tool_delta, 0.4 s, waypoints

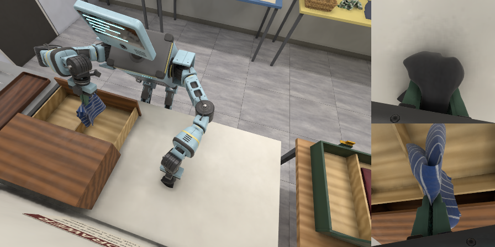R -467 715 531, -24 94 -22, 93 16 -33, 3. L -29 957 240, 0 100 -1, 91 0 -41, 25. Base. Camera 969, 4 86 51, 100 -5 0

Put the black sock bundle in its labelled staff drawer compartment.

R500500500500500500497 L500498496500500500486 B500500500
